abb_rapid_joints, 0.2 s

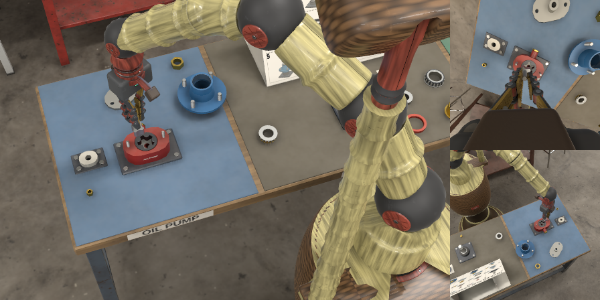R joints -36 31 21 80 1 47 12, 563 388 162, 0 1 -100, 39 -92 -1, 10. Torso joints 347. Camera -410 563 1517, 50 -21 -84, -37 -93 1
MoveAbsJ [-35.9,30.9,21.2,80.3,0.6,46.8,12.3], vmax, fine, tool0;
g_MoveTo 10.4;
Set_torso [346.5];

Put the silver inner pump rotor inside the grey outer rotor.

MoveAbsJ [-35.1,31.1,22.6,81.6,0.1,44.4,15.4], vmax, fine, tool0;
g_MoveTo 0.0;
